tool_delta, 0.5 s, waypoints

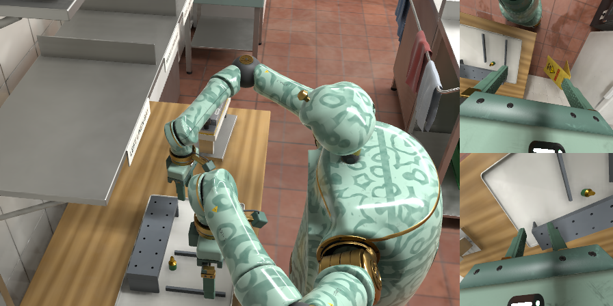R -109 1070 1060, 1 100 1, -33 1 -94, 43. L -18 869 646, 0 100 -1, -11 -1 -99, 110. Base. Camera 1221, 1 66 75, 100 -2 0

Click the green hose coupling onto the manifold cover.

R522658549499499475497 L500500500500500500500 B500500500
